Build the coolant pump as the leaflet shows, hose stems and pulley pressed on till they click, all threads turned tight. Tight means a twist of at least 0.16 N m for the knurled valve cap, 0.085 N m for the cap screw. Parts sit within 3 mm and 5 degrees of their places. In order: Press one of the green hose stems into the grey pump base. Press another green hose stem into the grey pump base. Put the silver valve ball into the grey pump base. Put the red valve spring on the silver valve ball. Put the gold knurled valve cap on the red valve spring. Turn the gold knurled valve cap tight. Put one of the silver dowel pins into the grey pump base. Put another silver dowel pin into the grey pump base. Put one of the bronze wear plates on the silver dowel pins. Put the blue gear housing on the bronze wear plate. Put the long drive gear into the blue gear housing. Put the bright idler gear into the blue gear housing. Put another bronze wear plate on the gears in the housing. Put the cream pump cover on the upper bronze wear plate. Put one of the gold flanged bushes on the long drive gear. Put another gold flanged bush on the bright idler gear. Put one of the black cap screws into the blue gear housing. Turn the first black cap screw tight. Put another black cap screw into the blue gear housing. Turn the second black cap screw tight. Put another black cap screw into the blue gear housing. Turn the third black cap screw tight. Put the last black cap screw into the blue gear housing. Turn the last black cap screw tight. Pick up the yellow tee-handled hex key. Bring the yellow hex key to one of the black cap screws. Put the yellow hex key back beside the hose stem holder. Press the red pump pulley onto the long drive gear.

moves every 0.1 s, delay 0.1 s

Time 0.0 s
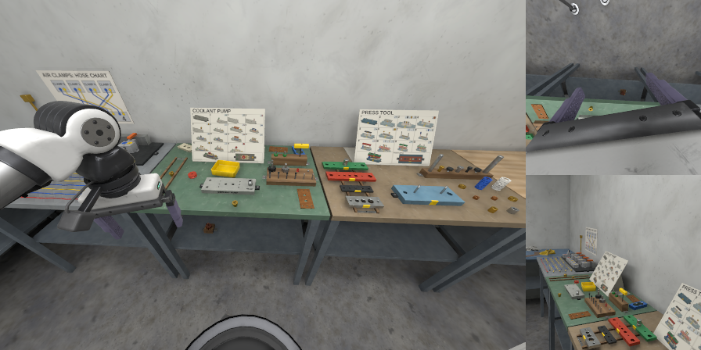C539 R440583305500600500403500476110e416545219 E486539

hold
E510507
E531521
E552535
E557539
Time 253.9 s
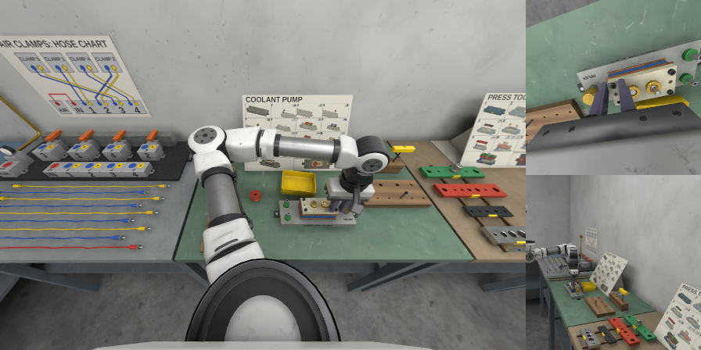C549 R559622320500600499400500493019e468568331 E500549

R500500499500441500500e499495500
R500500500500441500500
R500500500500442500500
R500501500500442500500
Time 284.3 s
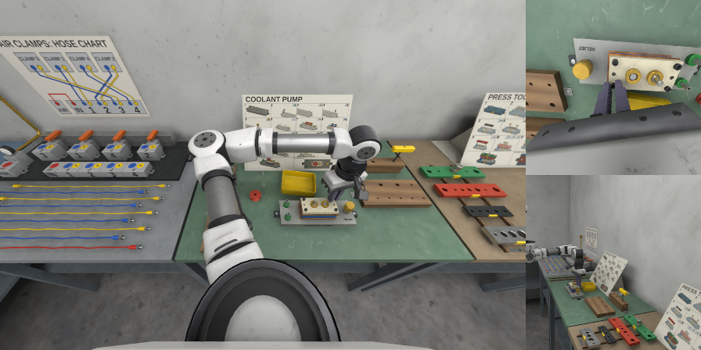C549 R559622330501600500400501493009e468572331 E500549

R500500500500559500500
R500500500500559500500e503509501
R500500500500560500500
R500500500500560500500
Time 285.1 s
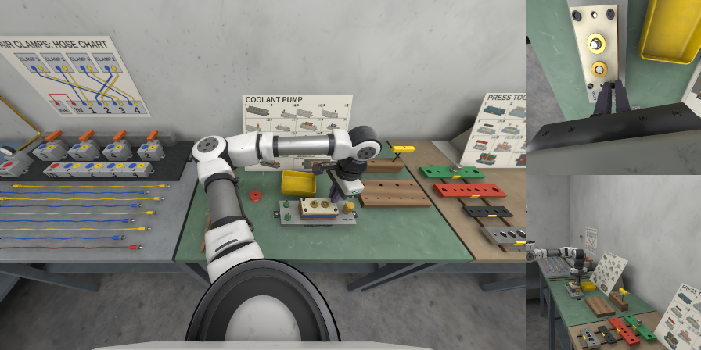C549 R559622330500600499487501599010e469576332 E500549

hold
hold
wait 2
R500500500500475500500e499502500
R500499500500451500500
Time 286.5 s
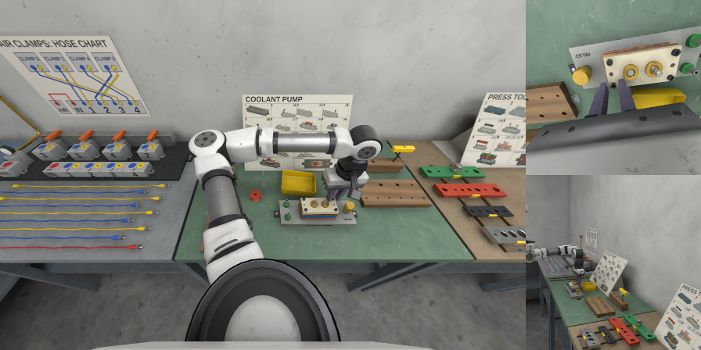C549 R559622330501600500402501481020e468572331 E500549

R499501499500441499500
R500500500500441499500
R500499500500441500500
R500499500500442500500
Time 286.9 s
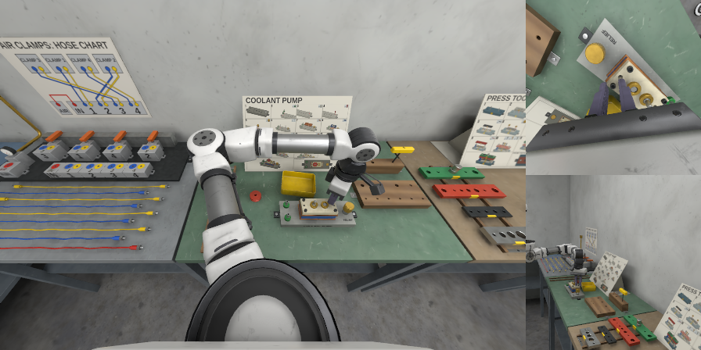C549 R559623330501600500452501412020e468570331 E500549

R500500500500442500500
R500500500500441500500
R500500500500441500500
R500500500500442500500
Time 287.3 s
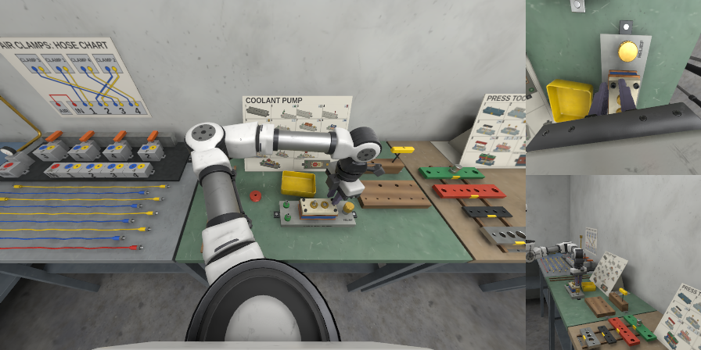C549 R559623330500600500546500411020e468564331 E500549

R500500500500442500500
R500500500500441499500
R500500500500441500500
R500500500500444500481
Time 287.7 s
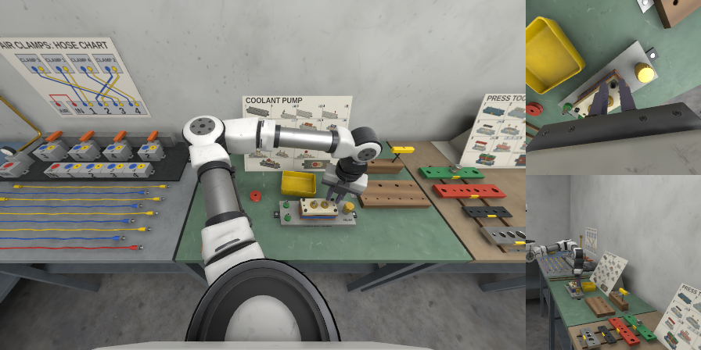C549 R559623330500600500598500479020e468560330 E500549

R501500500500459500500
R500500500500480500500
R500500500500514500500e499506500
R500500500500543500500
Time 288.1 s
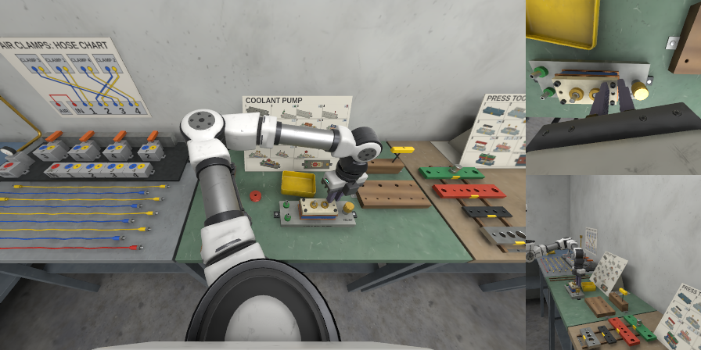C549 R559623330500600500596500527010e468557329 E500549

R500500500500556500500
R500500500500559500500
R500500500500559500500
R500500500500559500500e499514502
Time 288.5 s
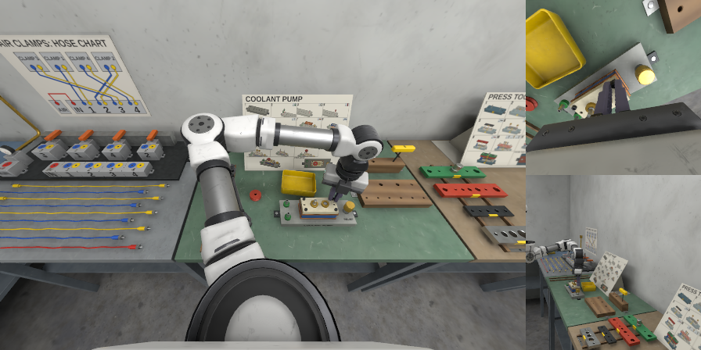C549 R559621330500600500589500455008e468560330 E500549

R500500500500558500500
R500500500500558500500
R500500500500559500500
R500500500500559500500
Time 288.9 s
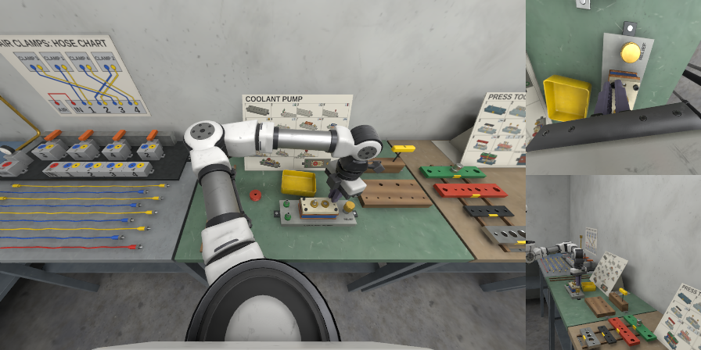C549 R559621330500600500523500403008e468565331 E500549

R500500500500559500500
R500500500500558500500
R500500500500558500500e501510501
R500500500500559500500
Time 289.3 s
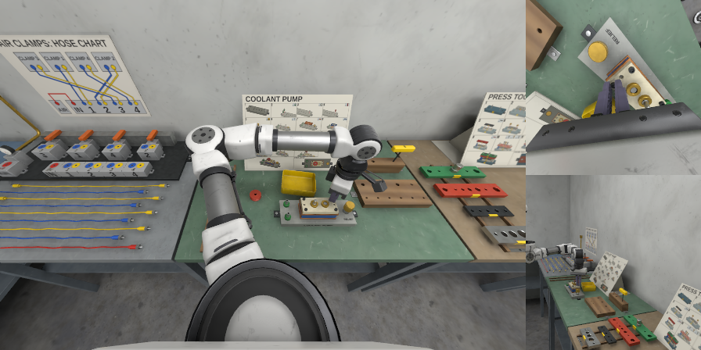C549 R559621330501600500432501427008e467569331 E500549

R500500500500559500500
R500500500500558500500
R500500500500558500500
R500500500500559500500e502509501
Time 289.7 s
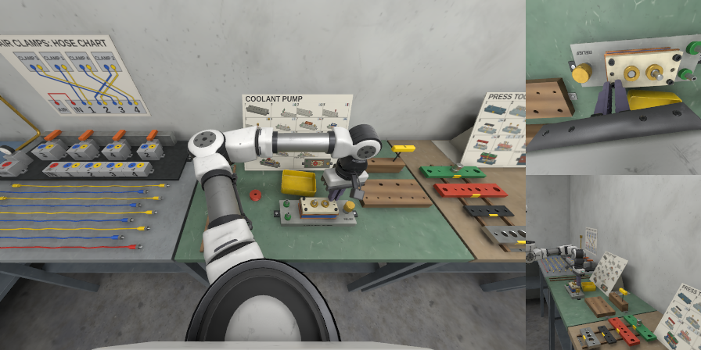C549 R559621330501600500400501505008e468572331 E500549

R500500500500559500500
R500500500500559500500
R500500500500559500500
R500500500500556500511
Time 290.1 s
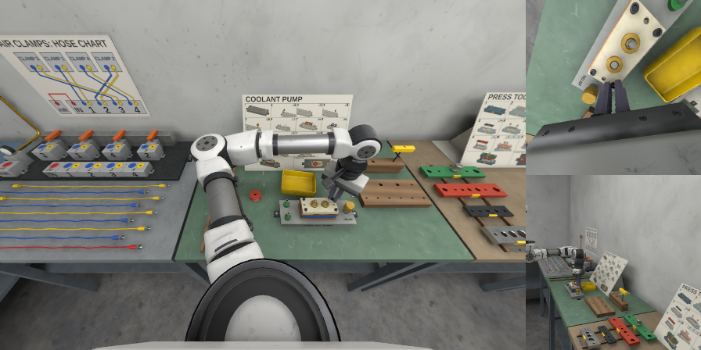C549 R559622330501600499440501580008e468575332 E500549

R500500500500542500500
R500500500500525500500
R500500500500512500500
hold
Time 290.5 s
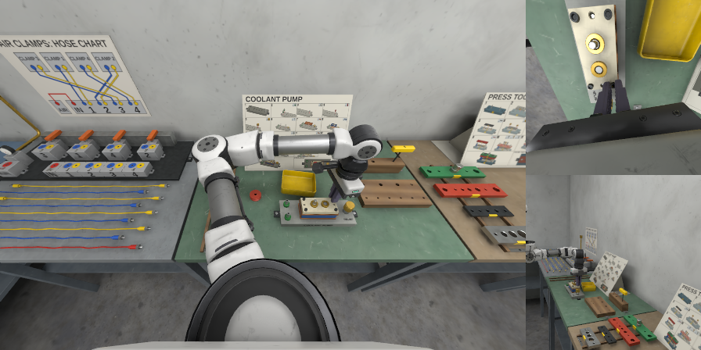C549 R559622330500600499489501599018e469575332 E500549

hold
hold
hold
R500495500
R502489502500498500500
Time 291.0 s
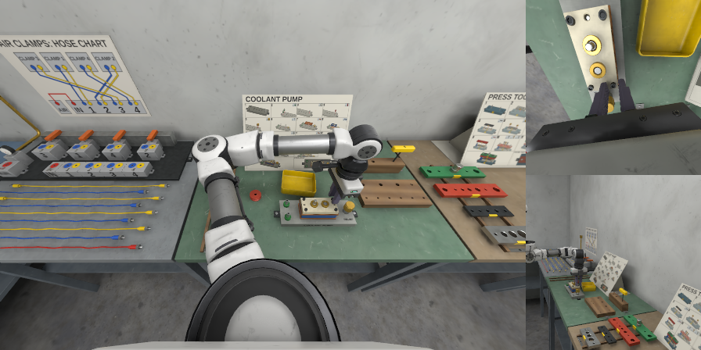C549 R559621330500600499490501600019e469575332 E500549

R510480513500489500500
R519474525500480500500
R527473536500474500500e531485508
R532475542500470500500
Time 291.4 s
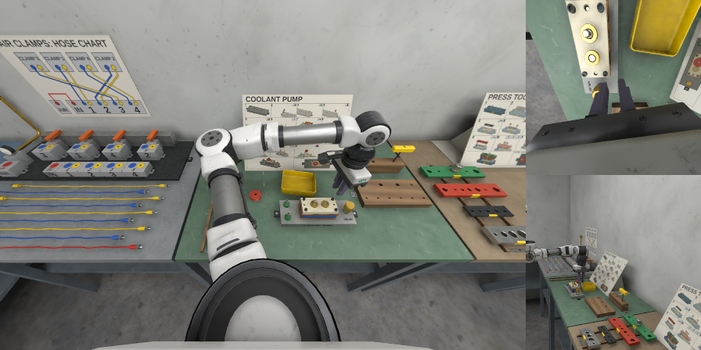C549 R565612338500600499470501595019e477569334 E500549

R534478544500469500500
R532483542501469500500
R526492534501473500500
R518499524501478500500
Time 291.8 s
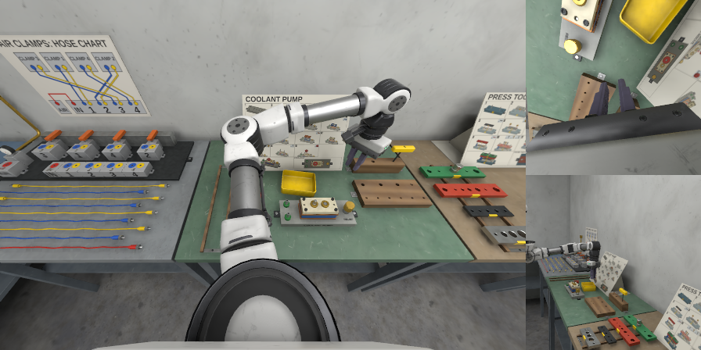C549 R577604354500600499435501576019e490564336 E500549

R509501513501487500500
hold
hold
R500500500
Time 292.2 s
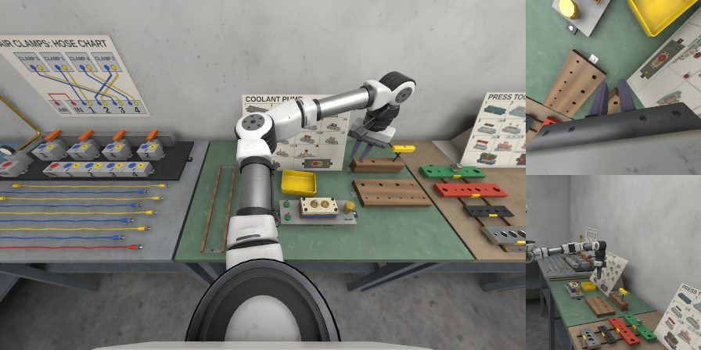C549 R582604360500600499421501561019e496563336 E500549

hold
B500496500
B500489500
R501501500 B500481499
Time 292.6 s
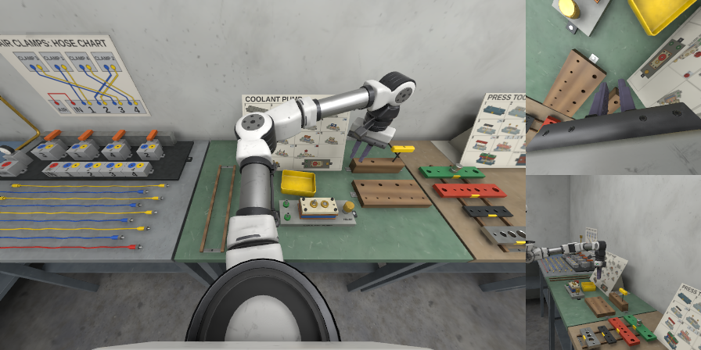C549 R583604360501600500421501561019e496563336 E500549

R502501500500500500500 B500474499
B500468499
B500464499
B501462499
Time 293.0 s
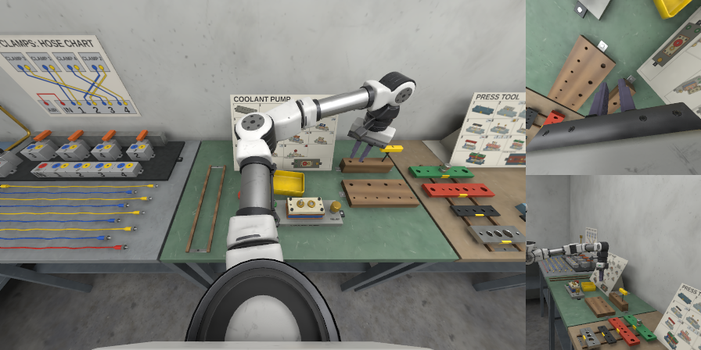C549 R583604360501600500421501561019e496563336 E500549

B501461499
B500463499
B500466499
B500471499
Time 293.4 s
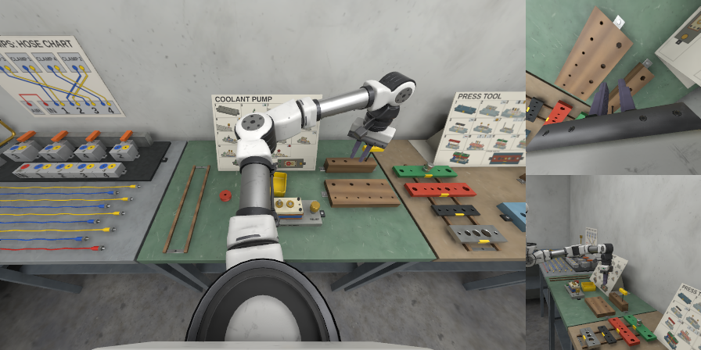C549 R582604360501600500421501561019e494563336 E500549

B500478499
B500485499
B500493500
hold
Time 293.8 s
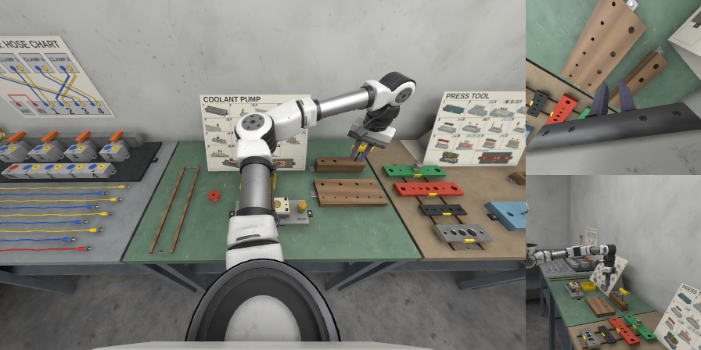C549 R582604360500600500421501561019e496563336 E500549

R499500500
hold
hold
R505495506500492500540
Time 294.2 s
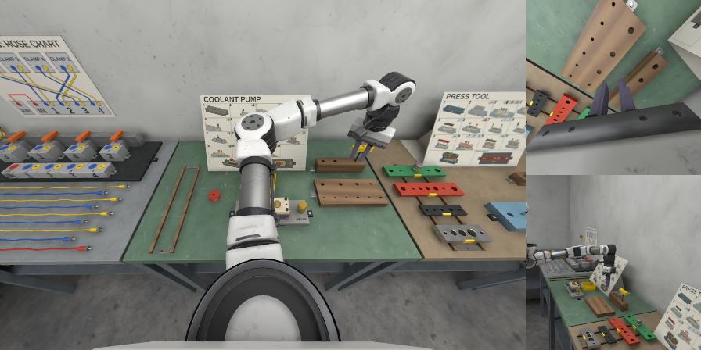C549 R582604360501600500421501561019e496563336 E500549

R510491513500483500540
R517492523500478500540
R523496531500476500540
R525501534500475500540
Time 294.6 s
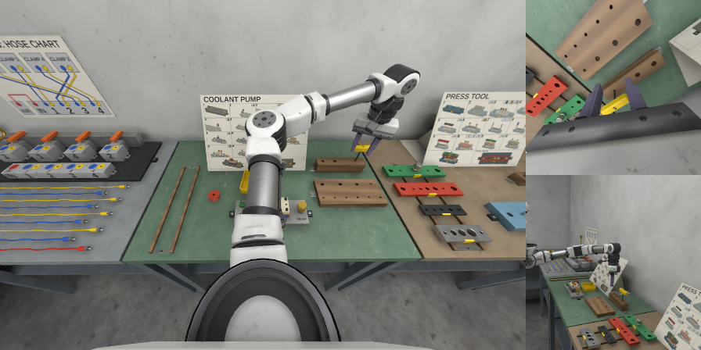C549 R589601370501600499406501535054e506560336 E500549

R523504532501475500540
R518507524501478500532
R512508516501482500500
R506506509501490500500
